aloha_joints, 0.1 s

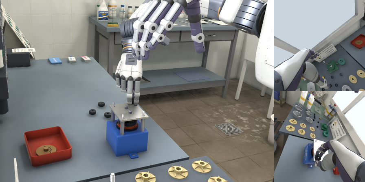R joints 110 66 -124 113 -70 38 150, 482 -226 139, 0 0 -100, 44 90 0, 19, tips 15 30 125, 24 65 126, 5 64 126, -10 43 56, -22 42 51. L joints 102 35 -72 101 71 -97 62, 572 116 391, 0 0 -100, -100 0 0, 96, tips 15 12 123, 21 -106 124, 4 -106 125, -13 -107 122, -28 -104 102. Torso joints 740. Base. Camera 819 528 505, -39 -84 -38, -92 39 6
[1.788, 0.604, -1.256, 1.755, 1.237, -1.690, 1.076, 1.00, 0.015, 0.012, 0.123, 0.021, -0.106, 0.124, 0.004, -0.106, 0.125, -0.013, -0.107, 0.122, -0.028, -0.104, 0.102, 1.917, 1.143, -2.170, 1.976, -1.227, 0.664, 2.612, 0.20, 0.015, 0.030, 0.125, 0.024, 0.065, 0.126, 0.005, 0.064, 0.126, -0.010, 0.043, 0.056, -0.022, 0.042, 0.051, 0.740, 0.000, 0.000, 0.000]

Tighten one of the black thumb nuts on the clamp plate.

[1.787, 0.603, -1.256, 1.753, 1.236, -1.689, 1.074, 1.00, 0.015, 0.012, 0.123, 0.021, -0.106, 0.124, 0.004, -0.106, 0.125, -0.013, -0.107, 0.122, -0.028, -0.104, 0.102, 1.830, 1.106, -2.071, 1.868, -1.016, 0.812, 2.222, 0.31, 0.015, 0.024, 0.125, 0.024, 0.071, 0.126, 0.005, 0.070, 0.126, -0.010, 0.042, 0.058, -0.022, 0.041, 0.052, 0.740, 0.000, 0.000, 0.000]
